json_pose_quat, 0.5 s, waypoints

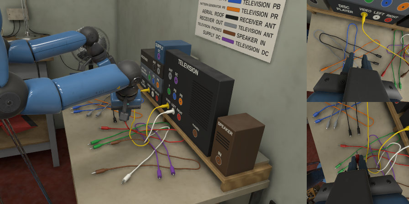R 461 30 877, 9 48 -87, 98 -18 0, 11. L 489 277 904, 42 0 -91, -1 -100 0, 27. Base. Camera 236 -730 1308, 36 83 -43, 92 -38 5
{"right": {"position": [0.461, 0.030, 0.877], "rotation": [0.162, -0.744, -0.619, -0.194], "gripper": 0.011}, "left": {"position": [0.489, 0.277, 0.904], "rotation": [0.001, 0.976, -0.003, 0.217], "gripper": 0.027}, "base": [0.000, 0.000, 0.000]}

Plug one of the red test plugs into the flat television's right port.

{"right": {"position": [0.509, -0.011, 0.896], "rotation": [0.091, -0.907, -0.318, -0.261], "gripper": 0.000}}
